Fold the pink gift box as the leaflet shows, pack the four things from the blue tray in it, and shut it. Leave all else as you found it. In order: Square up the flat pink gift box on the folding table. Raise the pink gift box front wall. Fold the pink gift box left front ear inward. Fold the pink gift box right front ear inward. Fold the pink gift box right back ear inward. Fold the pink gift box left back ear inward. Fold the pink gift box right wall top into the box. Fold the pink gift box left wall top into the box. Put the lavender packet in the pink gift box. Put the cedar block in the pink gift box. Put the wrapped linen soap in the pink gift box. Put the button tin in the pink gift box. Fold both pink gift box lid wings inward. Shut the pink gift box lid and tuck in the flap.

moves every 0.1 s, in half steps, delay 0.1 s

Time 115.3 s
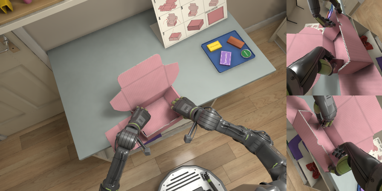C567 R523737325504598521421491560040t515519624i521574625m504574625r488572621l472572609e603734289 L477744322473589536430508429000t515451619i519440625m504443624r488447621l472444609e445724223

hold
hold
R508520506t499500500i500501500m500501500r500499501l501501500
R506512506t499497500i500505500m500504500r499504501l501506501
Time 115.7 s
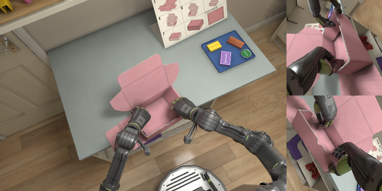C567 R523737325504598521421490561040t515519624i521574625m504574625r488572621l472572609e603734289 L477744322473589536430508429000t515451619i519440625m504443624r488447621l472444609e445724223

R504506504t500493500i500508500m500508500r499508501l501509500
R504500504494502500500t500495500i500505500m500505500r499508500l500510500
R506500504504492500500t500492500i500508500m500508500r499514500l501510499
R510504502514484499500t500495500i500504500m500504500l500507500
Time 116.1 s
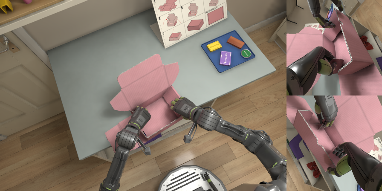C567 R524737325505598521419491559055t515512624i521582625m503582625r488581622l472583610e603734290 L477744322473589536430508429000t515451619i519440625m504443624r488447621l472444609e445724223

R512510501520480497500t500493500i500507500m501507500r499513499l500508499
R510510498522478497500i500504500r500509499
R510510498520478497500t500494500i500506500m500507500r500506500l500505498
R510508498520478497500t500495500m500506500r500501501l500504499
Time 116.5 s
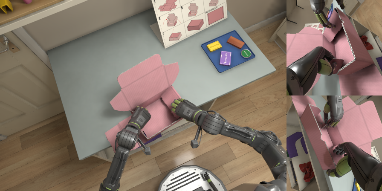C567 R526738325502593537411485543070t515505624i521589625m504590625r487595621l472591608e612733288 L477744322473589536431508428000t515451619i519440625m504443624r488447621l472444609e445724223

R510508498520478497500t500495500i500505500m500507500r500500501l500504498
R510508498518476497500m500505500l501502499
R508506506506472500500t500498500m500503500
R503504514494468502500m500499500l501499501
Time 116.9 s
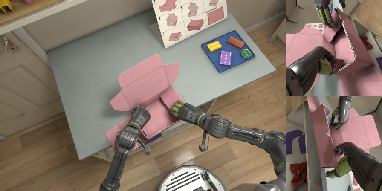C567 R528740325496588547405482524081t515500624i521595625m504597625r487595622l473595607e622730288 L477744322473589536431508428000t515451619i519440625m504443624r488447621l472444609e445724223

R503500520486466503500m500498500l500499501
R503500522484464503500m500498500l500501500
R501500522484464503500
R501500522484466503500t500501500i499498500r500496500l500498501
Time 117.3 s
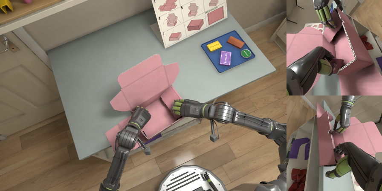C567 R528740329483592535402482500080t515499624i521595625m504595625r487595622l473595607e630721295 L477744322473589536431508428000t515451619i519440625m504443624r488447621l472444609e445724223

R499500520484468501500t500508501i499494501m500498500r500494500l500495502
R495502518482468499500
R491502516480468497500t500506500m500498500r500497500l500497501
R491502516480468497500t500503500i500496500m500498500r500498500
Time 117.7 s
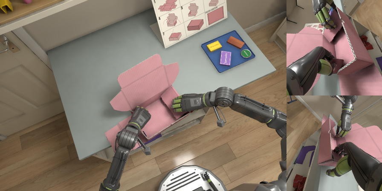C567 R527741332477596518404481478070t515507625i521591626m504593625r487589622l473590609e628715302 L477744322473589536431508428000t515451619i519440625m504443624r488447621l472444609e445724223

R491502516480466497500t500503500m500498500r500498500l500499500
R489502516480466497500t500503500i500496500m500497500r500497500l500498500
R489500514480468497500t500503500i500496500m500497500r500497500l500498500
R491500512482470497500t500503500i500496500m500497500r500497500l500498500
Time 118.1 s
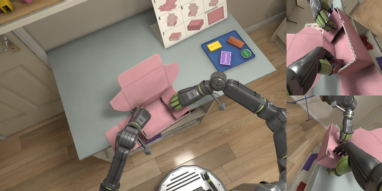C567 R525741334477597498412478458064t515510625i521588626m504590625r487586622l473588609e617713308 L477744322473589536431508428000t515451619i519440625m504443624r488447621l472444609e445724223

R494500508490482498500t500503499i500496500m500497500r500497500l500497500
R498500504496494498500t500503499i500495500m500497500r500497500l500497500
Rt500495499i500500499r500503500l500502500
Rt500494500i500501500l500502500
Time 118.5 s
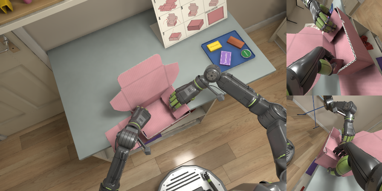C567 R524741335478597491416477452059t515512624i521586625m504587625r487584622l473585609e612712310 L477744322473589536431508428000t515451619i519439625m504443624r488447621l472444609e445724223

Rt500498500i500498500m500497500r500501500
R498502500500498498500
R494502500500498494500t500501500i500499500m500499500r500495500l500496500
R494500498500496494500t500508500i500497500m500499500
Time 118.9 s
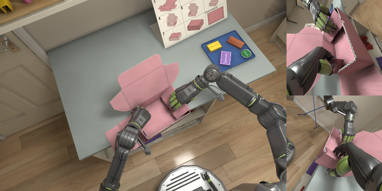C567 R524741335479597491416478451061t515509624i521585625m504585625r487585622l473586609e612711310 L477744322473589536431508428000t515451619i519439625m504443624r488447621l472444609e445724223

R494500498500496494500i500497500
R492502498500496494500t500507500i500496500m500498500r500497500l500498500
R492502498502498492500t500505500i500495500m500496500r500496500l500497500
R496506498504498490500t500505500i500495500m500496500r500496500l500497500
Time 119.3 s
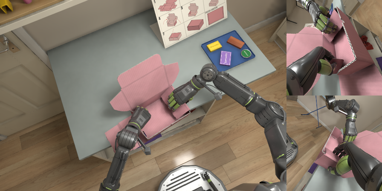C567 R523741335485599492416483449050t515517624i521582625m504583625r487580622l473581609e609710312 L477744322473589536431508428000t515451619i519439625m504443624r488447621l472444609e445724223

R498510500507498488500t500505499i500496500m500496500r500496500l500497500
R498514500507500488500t500506499i500496500m500496500r500496500l500497500
R500514502507500488500t500506499i500496500l500497500
R500510502504500490500t500507500i500496500m500497500l500497500
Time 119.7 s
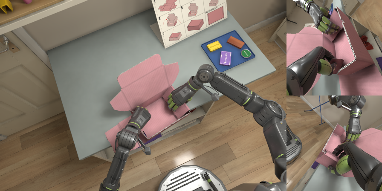C567 R523744335493600496415493447042t515521624i521577625m504578625r487575622l473577609e607709313 L477744322473589536431508428000t515451619i519439625m504443624r488447621l472444609e445724223

R502508502504500492500t501508499i500495499m500497499r500498500l500497500
R502508502504500494500t500509498i500494499m500496499l500497500
R504508502502500496500t500510498i500494499m500496499r500497499l500497500
R510508508502500496500t500509498i500494500m500496500
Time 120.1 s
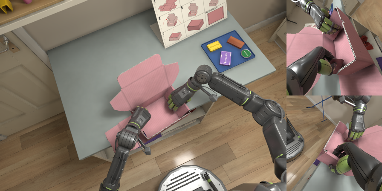C567 R524745336498600499415498447033t515526623i521573625m504575624r487573622l473573609e607708314 L477744322473589536431508428000t515451619i519439625m504443624r488447621l472444609e445724223

R517506515t501510498i500494499l500498500
R513502513498500502500t501508499i500492499m500496500r500499500l500498500
R508500508496500506500t501507499i499492499m500496500l500497500
R504498504496500508500t500507498i499491498m500495499r500499500l500497500
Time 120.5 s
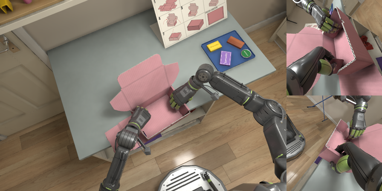C567 R526746338497600498415497447019t516536622i521570625m504571625r487571621l472571609e608708313 L477744322473589536431508429000t515451619i519439625m504443624r488447621l472444609e445724223

R504498504496500508500t500508498i499490498m500494499r500499500l500497500
R504498504496500508500t500508498i500490498m500494499r500499500l500497500
R502496504496500508500t501509497i500490498m500495499r500498500
R502496502496500510500t501510497i500489498m500495499l500497500
